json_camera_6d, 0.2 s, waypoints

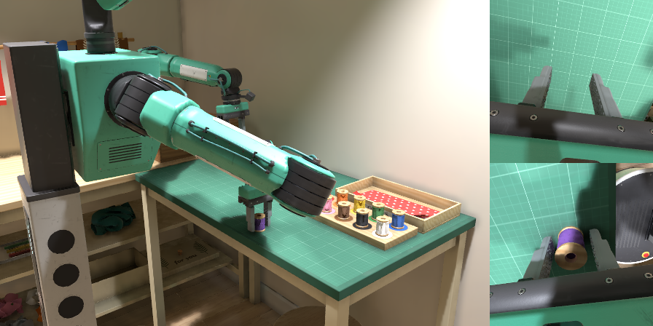R 40 172 1331, 1 95 30, -79 20 -58, 47. L -32 -90 1682, 11 97 20, -79 21 -58, 50. Base. Camera 1395, -2 -95 -31
{"right": {"position": [0.040, 0.172, 1.331], "rotation": [0.617, 0.230, -0.753, -0.787, 0.196, -0.585], "gripper": 0.047}, "left": {"position": [-0.032, -0.090, 1.682], "rotation": [0.609, 0.091, -0.788, -0.786, 0.205, -0.583], "gripper": 0.050}, "base": [0.000, 0.000, 0.000]}

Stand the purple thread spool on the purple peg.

{"right": {"position": [0.041, 0.172, 1.331], "rotation": [0.618, 0.233, -0.751, -0.786, 0.200, -0.585], "gripper": 0.024}, "left": {"position": [-0.032, -0.090, 1.682], "rotation": [0.609, 0.092, -0.788, -0.786, 0.205, -0.583], "gripper": 0.050}, "base": [0.000, 0.000, 0.000]}
